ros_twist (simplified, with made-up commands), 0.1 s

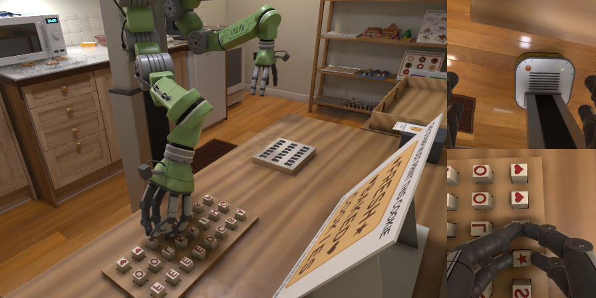R 412 -594 39, -7 -46 -88, -99 16 0, 0, tips 18 -6 147, 18 8 147, -18 17 147, -18 -17 146. L 343 181 127, 0 0 -100, 0 -100 0, 126, tips 18 74 147, 18 -74 147, -18 -74 147, -18 74 147. Base. Camera 773 -978 486, -42 78 -46, 89 46 -2

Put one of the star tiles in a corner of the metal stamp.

right_twist: {linear: {x: -0.003, y: 0.000, z: 0.010}, angular: {x: 0.00, y: 0.00, z: 0.00}}
right_gripper: {position: 0.000}
right_thumb: {thumb_x: 0.000, thumb_y: 0.000, thumb_z: 0.000}
right_index: {index_x: 0.000, index_y: 0.011, index_z: 0.003}
right_middle: {middle_x: 0.000, middle_y: 0.000, middle_z: 0.000}
right_ring: {ring_x: 0.000, ring_y: 0.000, ring_z: 0.000}
left_twist: {linear: {x: 0.000, y: 0.000, z: 0.000}, angular: {x: 0.00, y: 0.00, z: 0.00}}
left_gripper: {position: 0.126}
left_thumb: {thumb_x: 0.000, thumb_y: 0.000, thumb_z: 0.000}
left_index: {index_x: 0.000, index_y: 0.000, index_z: 0.000}
left_middle: {middle_x: 0.000, middle_y: 0.000, middle_z: 0.000}
left_ring: {ring_x: 0.000, ring_y: 0.000, ring_z: 0.000}
cmd_vel: {linear: {x: 0.000, y: 0.000}, angular: {z: 0.00}}
